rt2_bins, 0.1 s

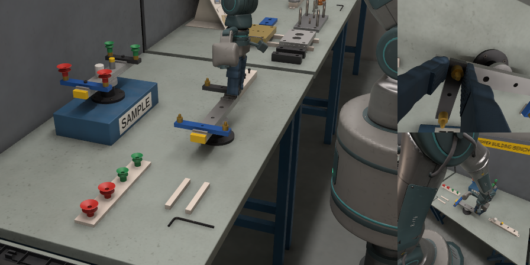R 483 -115 106, 1 15 -99, 2 99 15, 23. Base. Camera 52 1275 744, 32 -82 -47, -93 -35 -1

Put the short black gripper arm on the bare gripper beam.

0 123 128 125 128 128 128 255 128 128 128
